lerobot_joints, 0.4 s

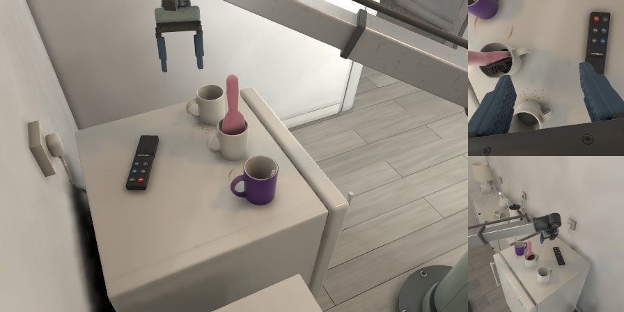R joints 39 107 275 282 24 -114 70, 860 -557 1110, 12 38 -92, 98 -20 5, 70. Camera 1047 181 1563, -28 -65 -71, -92 40 -1
{"j1.pos": 39.2, "j2.pos": 107.0, "j3.pos": 275.3, "j4.pos": 281.9, "j5.pos": 23.9, "j6.pos": -114.1, "j7.pos": 70.4, "grip.pos": 75}

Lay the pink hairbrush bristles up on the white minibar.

{"j1.pos": 37.9, "j2.pos": 110.5, "j3.pos": 237.9, "j4.pos": 244.4, "j5.pos": 13.9, "j6.pos": -113.9, "j7.pos": 61.7, "grip.pos": 75}
